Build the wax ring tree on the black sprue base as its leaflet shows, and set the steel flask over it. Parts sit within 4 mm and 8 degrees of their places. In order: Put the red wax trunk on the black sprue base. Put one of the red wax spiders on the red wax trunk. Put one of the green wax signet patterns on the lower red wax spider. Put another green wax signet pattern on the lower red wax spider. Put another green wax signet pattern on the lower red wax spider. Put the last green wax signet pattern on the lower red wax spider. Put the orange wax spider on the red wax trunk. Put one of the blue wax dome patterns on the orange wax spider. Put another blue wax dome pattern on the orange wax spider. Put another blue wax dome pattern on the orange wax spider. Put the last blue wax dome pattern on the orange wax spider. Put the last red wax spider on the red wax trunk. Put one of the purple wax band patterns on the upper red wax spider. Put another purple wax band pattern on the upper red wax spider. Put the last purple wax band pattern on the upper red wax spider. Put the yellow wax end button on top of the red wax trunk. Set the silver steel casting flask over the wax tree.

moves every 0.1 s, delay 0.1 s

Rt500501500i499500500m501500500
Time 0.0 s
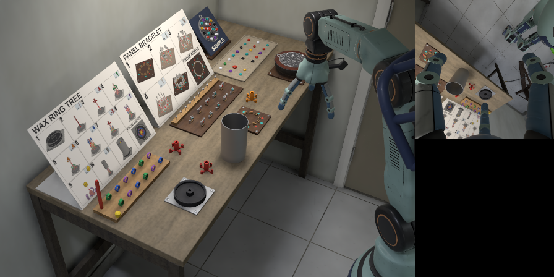C541 R580718548500600499472499404142t500418647i571541647m429541647e606642467

R495501496t500512500i490494500m510494500
R488503490
R478506482t500510499i491495499m509495499
R468508474500501500500t500507499i491495499m509495499
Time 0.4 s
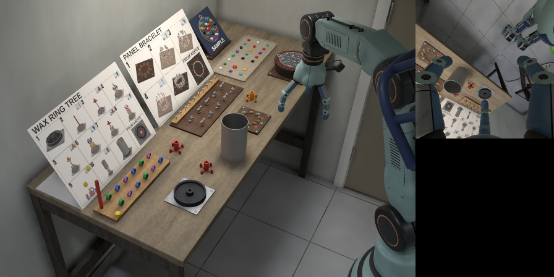C541 R576719545500600499471499404125t500429647i561535647m439535647e606642466

R460510469t500506500i490495500m510495500
R457511466500501501500t500505500i490494500m510494500
R457511465t500506500i489494500m511494500
R457511465499501501500t500507500i490494500m510494500
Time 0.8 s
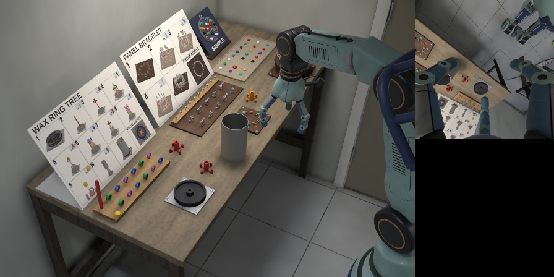C541 R559724531501600500470500405102t500437647i550529647m450529647e606642461

R456511465t500508500i490494500m510494500
R456511465499501501500t500509500i490494500m510494500
R456511465t500509500i490494500m510494500
R457511465500501501500t500509500i490494500m510494500
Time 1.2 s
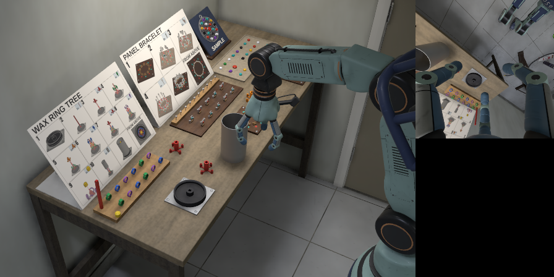C541 R541728516501600500469500405076t500448646i537522647m463522647e603642460

R456512465t500512500i490494500m510494500
R457512466499501501500t500512500i489494500m511494500
R456512466499502501500t500512500i489494500m511494500
R456511465t500512500i491495500m509495500
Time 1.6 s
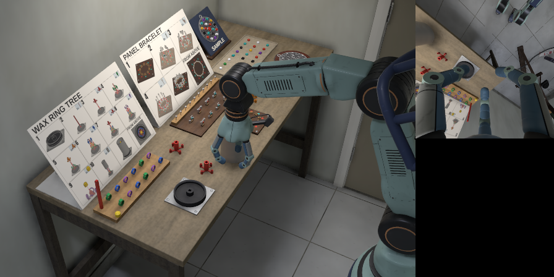C541 R522733501501600500468500405048t500462647i525514647m475514647e596644461

R456511465t500512500i495497500m505497500
R456511465499501501500t500512500i497498500m503498500
R456512465t500503499i494496498m506496498
R456512465t500508496i486492493m514492493
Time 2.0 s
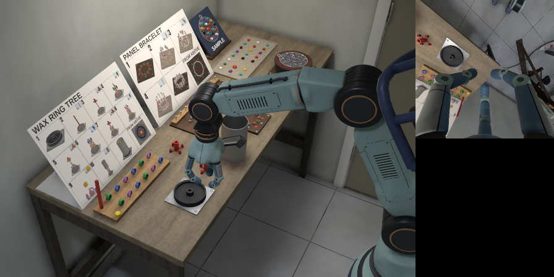C541 R503738486501600500466500406027t500477647i518510647m482510647e584649461

R457512466500501501500t500503499i496498498m504498498
R456512465t500508498i494496497m506496497
R457512466499501501500t500499503i508505504m492505504
R457512465499501501500t500499500i502501501m498501501
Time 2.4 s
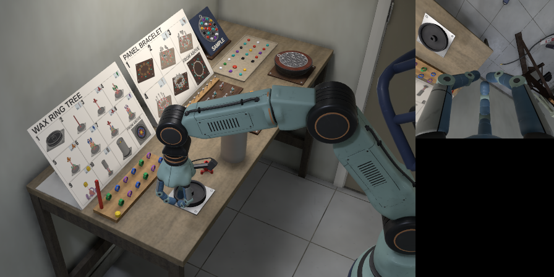C541 R485743471501600500465501406010t500483644i509505643m491505643e570658459

R457512466t500497502i507504503m493504503
R457512466500501501500
R458512466
R459511468500501501500
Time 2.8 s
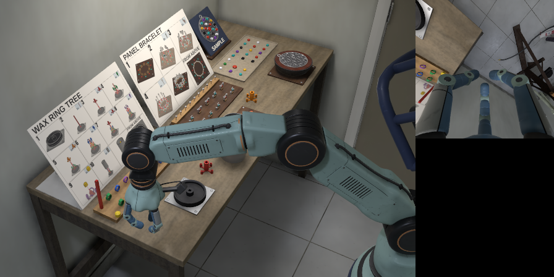C541 R466748456501600500463501407022t500480647i516509646m484509646e554673454

R466509474
R476507481499501501500
R487504490
R495502496
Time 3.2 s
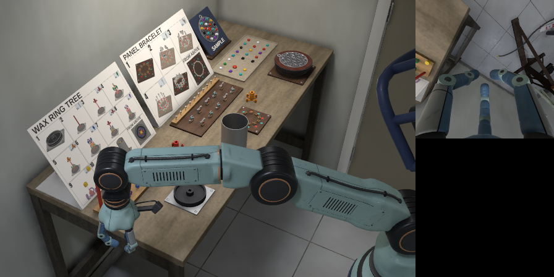C541 R453751445500600500462500407023t500480647i517510646m483510646e541693448

hold
hold
B501499500
B506496497
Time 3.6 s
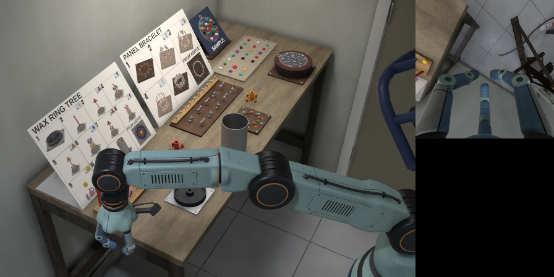C541 R453751445500600500462500407023t500480647i517510646m483510646e539696447

B515489494
B525481490
B534475486
B540470483
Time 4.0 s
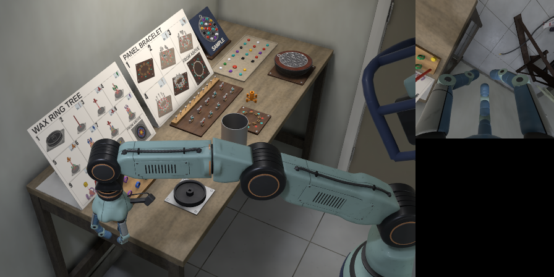C541 R449751453499600500461500408023t500480647i517510646m483510646e535696454

B544467481
B546465481
B544467482
B540470483
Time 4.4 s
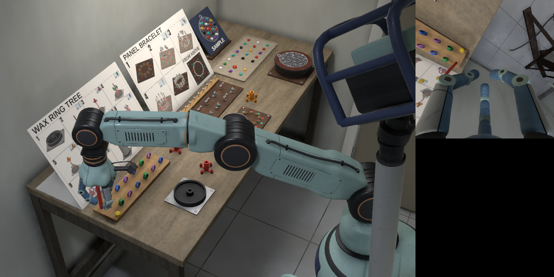C541 R433751485500600500455500411023t500480647i517510646m483510646e522696477

B533475485
B526480489
B517487493
hold
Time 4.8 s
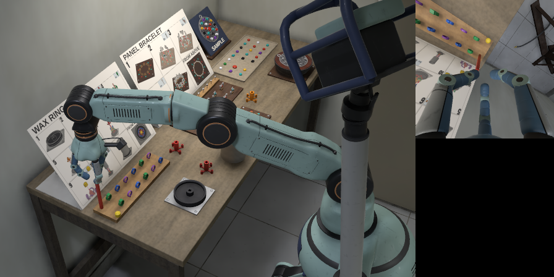C541 R425751506500600499452499413023t500480647i517510646m483510646e512696497

hold
hold
hold
hold
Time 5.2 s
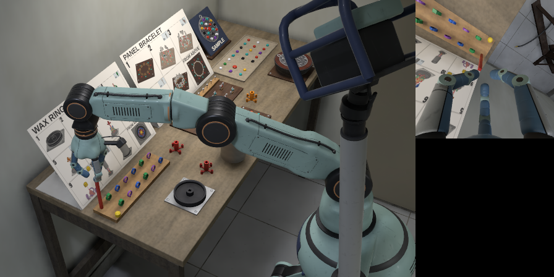C541 R425751506499600500451500413023t500480647i517510646m483510646e511696499

hold
hold
R501507502t500501500
R501515505t500504498i496498498m504498498
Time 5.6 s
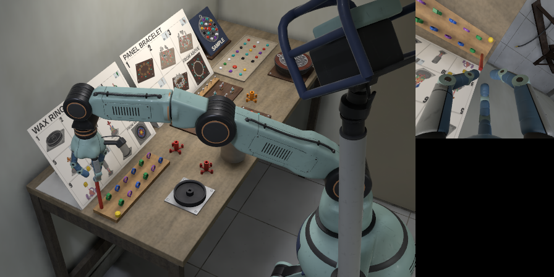C541 R425752507499600500451500413023t500480647i517510646m483510646e511696499

R501522506t500502500i498499500m502499500
R501526505t500502499i497498499m503498499
R501529503t500505498i494496497m506496497
R500530501t500501500i499500500m501500500
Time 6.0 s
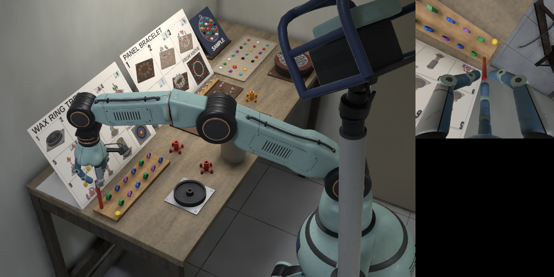C541 R425762509500600500451500413017t500483646i514508645m486508645e512695500

R500530500t500502500i497498499m503498499
R500529500t500497502i504502502m497502502
R500525500i503502502m497502502
R500519500
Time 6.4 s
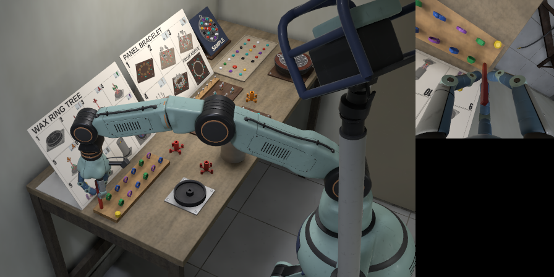C541 R425773509500600500451500413012t500485646i512507645m488507645e511697501

R500510501
hold
hold
Rt500505500i496497500m504497500
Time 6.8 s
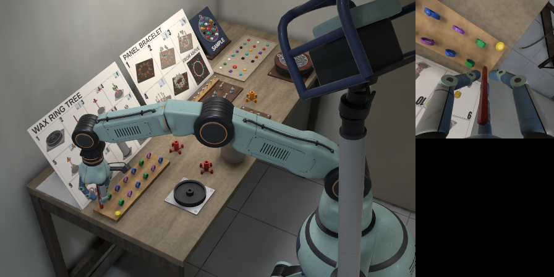C541 R425778510500600500451500413018t500482647i515509647m485509647e510699501

hold
Rt500505500i496497500m504497500
Rt500505500i495497500m505497500
Rt500505500i495498500m505498500
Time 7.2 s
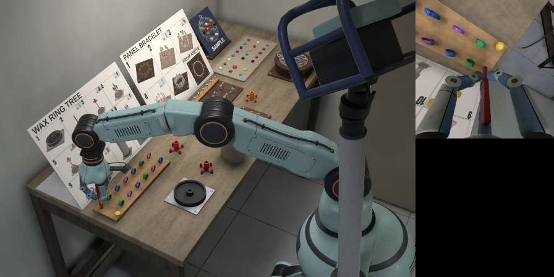C541 R425778510500600500451500413009t500488647i511506647m489506647e510699501

Rt500505500i499500500m501500500
Rt500503498i495498497m505498497
Rt500505496i490495494m510495494
Rt500507495i486492492m514492492
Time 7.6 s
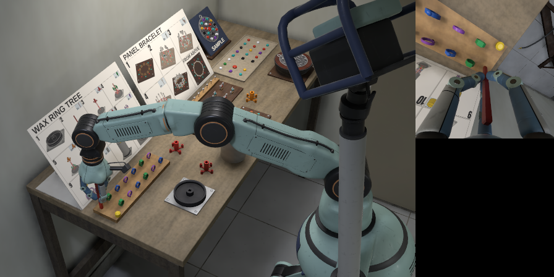C541 R425778510500600500451500413006t500491647i510506647m490506647e510699501

hold
Ri487494493m513494493
hold
hold
R500493500
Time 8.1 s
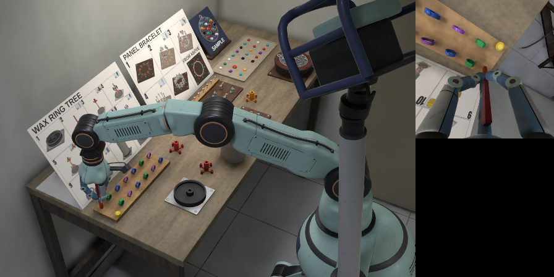C541 R425778510500600500451500413004t500491646i510504647m491504647e510699501

R500486500
R502477500
R507473501
R520476504
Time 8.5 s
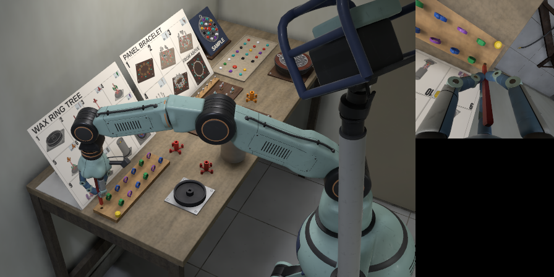C541 R426771510499600500451499413004t500491646i510504647m491504647e511696501

R534482508
R545485511
R551488511
R554492512
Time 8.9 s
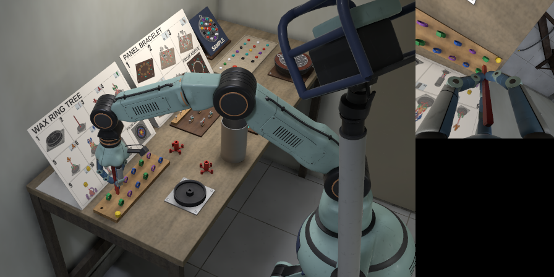C541 R442763513499600500451499413004t500491646i510504647m491504647e522677502

R554496512
R554499512
R554502512i487496493m513496493
R554506512
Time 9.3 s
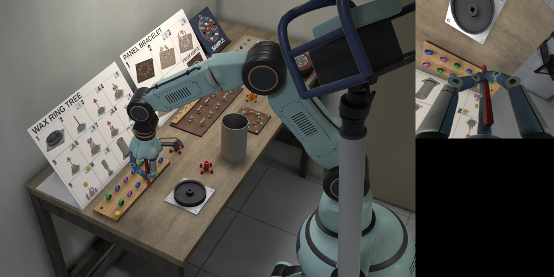C541 R466762518499600500451499413004t500491646i510504647m491504647e539660504

R552509512
R546510511
R537510508
R523513505500500500500
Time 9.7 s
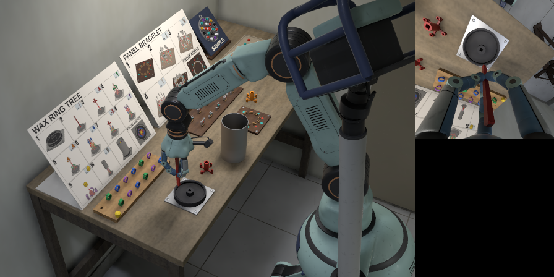C541 R487766523499600499451499413004t500491646i509505647m491505647e552651504

R510515503
R502511501
R500504500
hold
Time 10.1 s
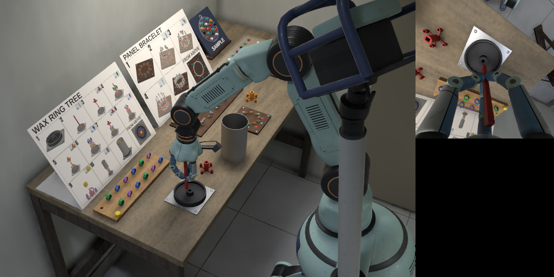C541 R491771524499600499451499413004t500491646i509505647m491505647e554650505

hold
R504502502498500500500
R508505504496500501500
R507506504
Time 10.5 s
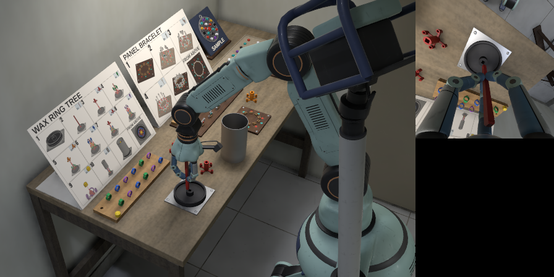C541 R492771525498600497451497413004t500492646i509505647m491505647e554650505

R504505502498499501500
R501506501
R500506501
R500504500
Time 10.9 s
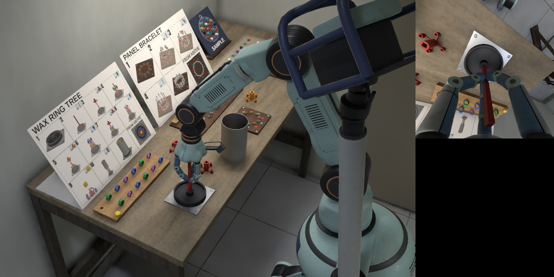C541 R494774525497600495452494412004t500492646i509505647m491505647e554651507

hold
hold
Rt500506498i486496493m514496493
hold
R500503500
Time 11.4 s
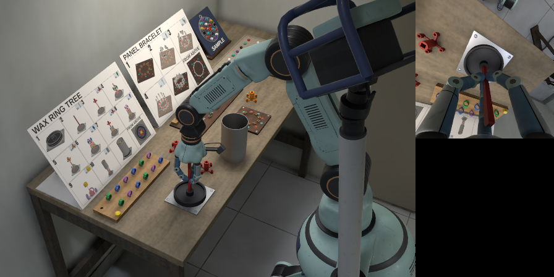C541 R494774525497600495452494412004t500492646i509505647m491505647e553651507

R500506500
R500507500
R500506500500501501500
hold
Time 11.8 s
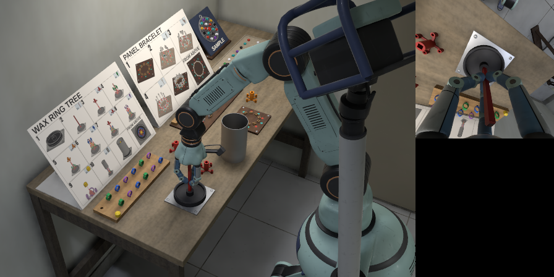C541 R494777525497600495452494413004t500492646i509505647m491505647e552652507

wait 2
Rt500504498i489496495m511497495
Rt500501499i496499498m504499498
Rt500499500i501501500m499500500
Rt500497500i503502500m497501500
Rt500495500i504502500m496502500
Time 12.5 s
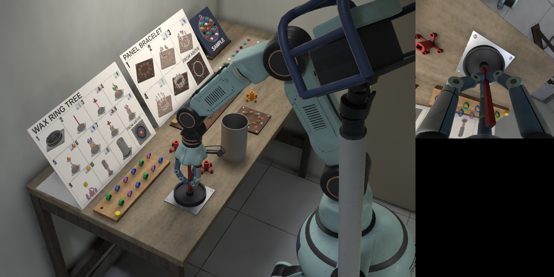C541 R494777525496600495451494413006t500491646i511506647m489506647e552652507

Rt500486500i511507499m489507499
Rt500488500i508505499m492506499
Rm495504500
hold
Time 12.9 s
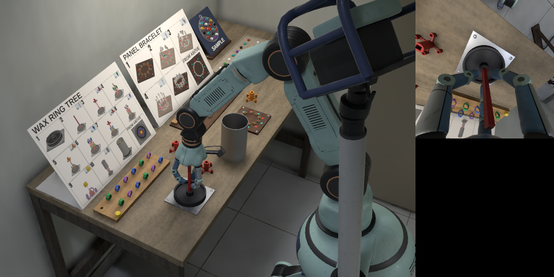C541 R494777525496600495451494413028t500478646i519511646m481511646e552652507

hold
hold
hold
R500490500
R500478500
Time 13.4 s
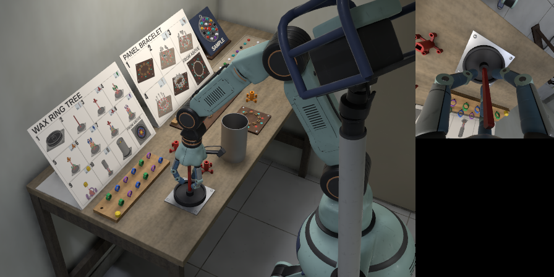C541 R494777525496600495451494413030t500477646i520512646m480512647e552652507

R501464500
R501454501
R501454503
R503464507500500499500
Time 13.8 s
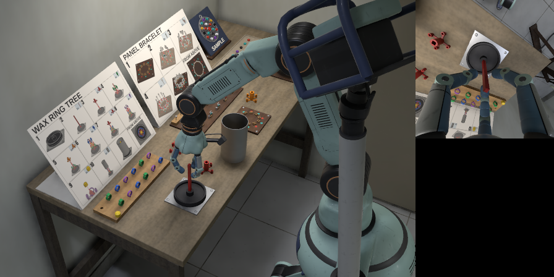C541 R494763526496600495451494413031t500477646i520512646m480512647e560647504

R507484519501502499500
R512504531501503498500
R516521540501504498500
R517531543502505498500
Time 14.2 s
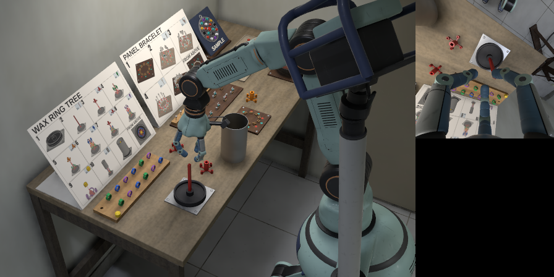C541 R497755533497600496449495414031t500477646i520512646m480512647e564646504

R516538540503506498500
R514539534503505499500
R511532525503504499500
R507521517
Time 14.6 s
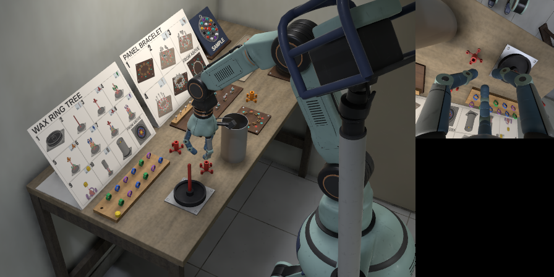C541 R503770550499600498443498418031t500477646i520512646m480512647e557651513

R504511508
hold
hold
hold
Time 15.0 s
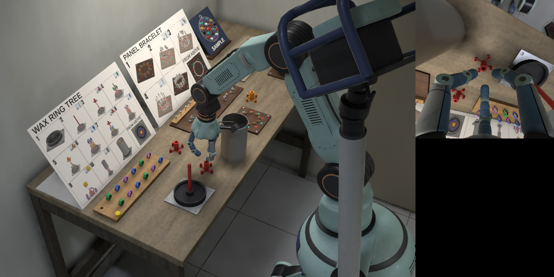C541 R506775555500600500441500419031t500477646i520512646m480512647e555653516

hold
R501507501
R502513502
R502517502
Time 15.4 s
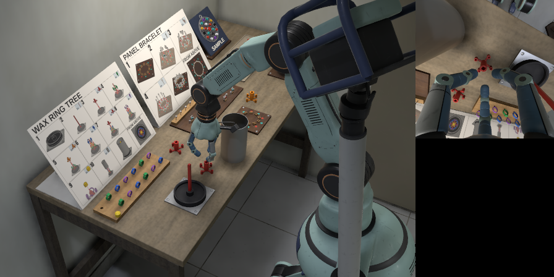C541 R505776554500600500441500419031t500477646i520512646m480512647e555653516

R501518502t500504501i497498501m505497500
R501517501
R500513500t500505500i496498500m505497500
R500507499t500506500i495497500m505497500
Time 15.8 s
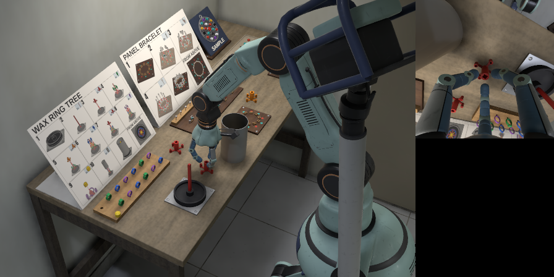C541 R506784555500600500441500419025t500480647i519511647m483510647e551656519

Rt500506500i495497500m505497500
R500500500t500506500i495497500m505497500
Rt500506499i495497499m505497499
Rt500504498i495497497m505497497
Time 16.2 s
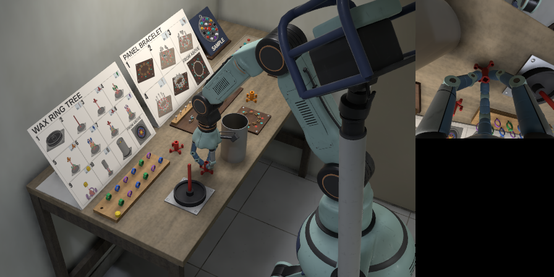C541 R506786555500600500441500419014t500486647i514508647m488507648e550657520

Rt500507496i490494494m510494494
R500499500t500511494i485491491m514492491
R500491500t500511494m514492491
R499481499
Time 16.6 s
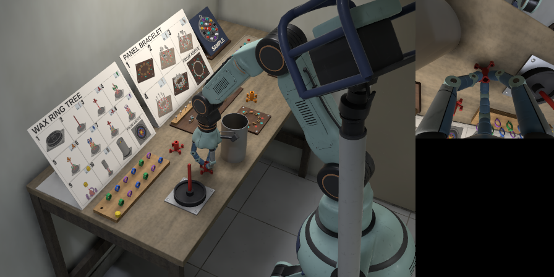C541 R506785555500600500441500419011t500487647i513508647m489506647e550657520

R497472495500499500500m513493492
R495465489500498500500
R492458482500496500500
R490453477500495500500
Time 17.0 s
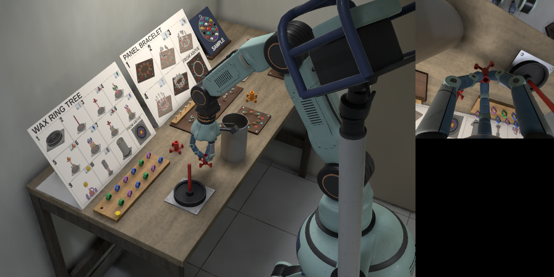C541 R505774553499600500442500418010t500488646i513508647m489506646e556652515

R488452474500495500500
R487455473500495500500
R484462467499494500500
R481470462499495500500m514494492
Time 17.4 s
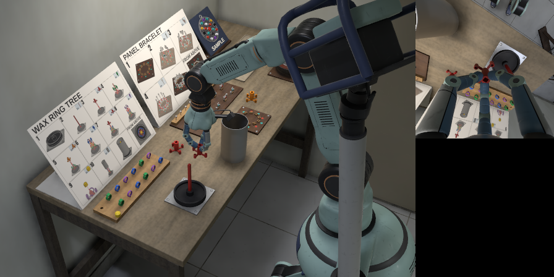C541 R500754542499600501449501414010t500488646i513508647m489506646e565646505

R481480463499496499500
R485490470499496500500
R490502481
R496510491500499500500
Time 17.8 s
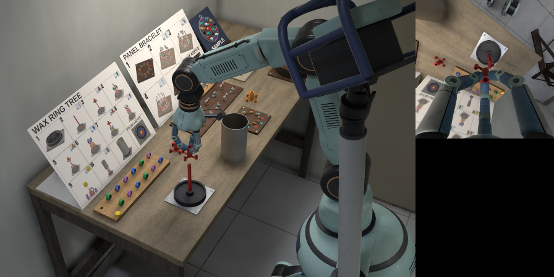C541 R493745527499600501455500411010t500488646i513508647m490506646e567644501

R499509497500499500500
R499503500
hold
R500500500
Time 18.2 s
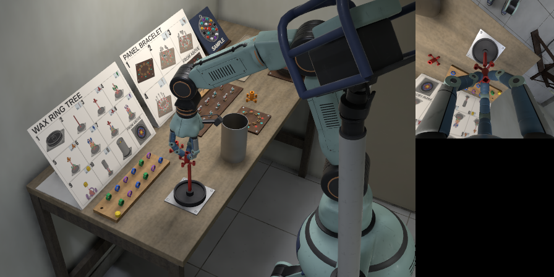C541 R492748525499600501456500410010t500488646i513508647m490506646e565645501

R500501500
R502504501498499498500
R504507502497498497500
R503508502m514495493
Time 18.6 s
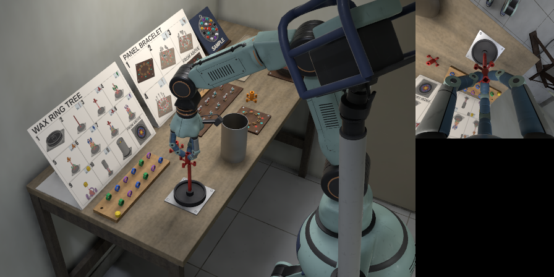C541 R492748525500600500457500410010t500488646i513508647m490506646e565645501

R502508501499500499500
R501508500500500499500
R500508500
R500505500
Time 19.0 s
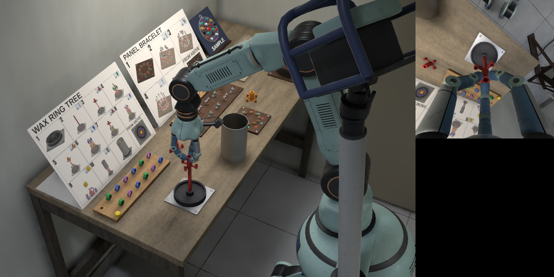C541 R493752526503600498458499409010t500488646i513508647m490507646e562646503

hold
hold
R500509500
R500519500500500501500
